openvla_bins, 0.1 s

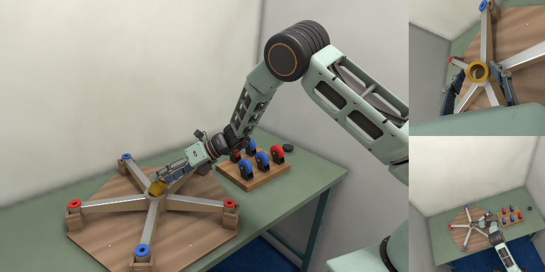R -135 137 881, -83 49 26, 40 20 89, 71. Base. Camera 647, 1 -89 -46

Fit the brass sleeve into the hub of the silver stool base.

127 128 128 128 128 128 58 128 128 128
